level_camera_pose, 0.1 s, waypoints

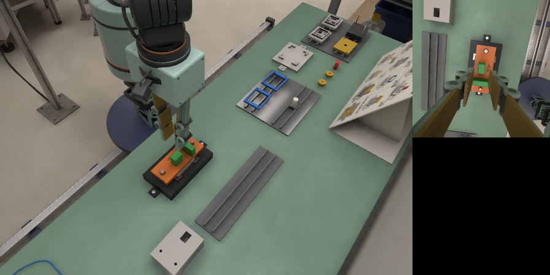R -68 607 450, 0 100 -1, -78 1 63, 32. Camera 1676, 1 81 59, 100 -1 0
R483652363500600499422501563032

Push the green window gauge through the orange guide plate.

R483651363500600500422500562032
